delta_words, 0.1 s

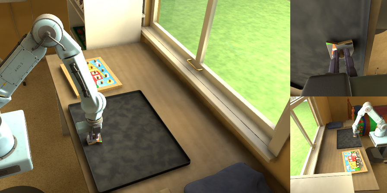R -160 892 850, -1 100 0, -92 -1 -39, 13. Base. Camera 1689, 4 61 79, 100 -7 0

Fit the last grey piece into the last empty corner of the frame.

R left 5 up 28 away 13 ccw 1 close 4 B500500500
